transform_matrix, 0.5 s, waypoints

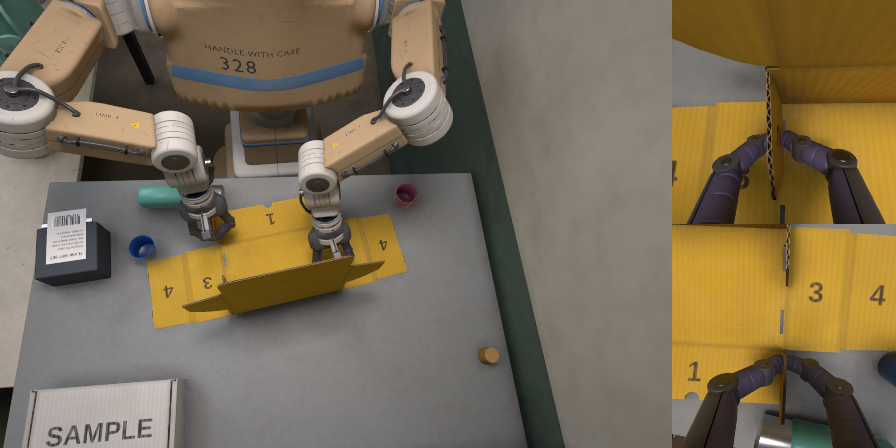R 376 -154 61, 21 5 -98, 12 -99 -2, 0, tips 0 -6 144, 0 6 145. L 472 105 19, 47 13 -87, 16 -99 -7, 0, tips 0 3 143, 0 -9 146. Base. Camera 697 -19 960, -33 14 -93, 13 99 10
right matrix: 0.970 0.119 0.211 0.376 0.111 -0.993 0.048 -0.154 0.215 -0.023 -0.976 0.061; gripper: 0.000; thumb: 0.000 -0.006 0.144; index: 0.000 0.006 0.145
left matrix: 0.871 0.156 0.466 0.472 0.106 -0.985 0.133 0.105 0.480 -0.067 -0.875 0.019; gripper: 0.000; thumb: 0.000 0.003 0.143; index: 0.000 -0.009 0.146
base: 0.000 0.000 0.000

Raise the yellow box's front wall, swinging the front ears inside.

right matrix: 0.980 0.103 0.170 0.415 0.111 -0.993 -0.036 -0.146 0.165 0.054 -0.985 0.043; thumb: 0.000 0.022 0.125; index: 0.000 -0.036 0.113
left matrix: 0.876 0.152 0.458 0.471 0.105 -0.986 0.127 0.104 0.471 -0.063 -0.880 0.015; thumb: 0.000 -0.023 0.126; index: 0.000 0.036 0.111
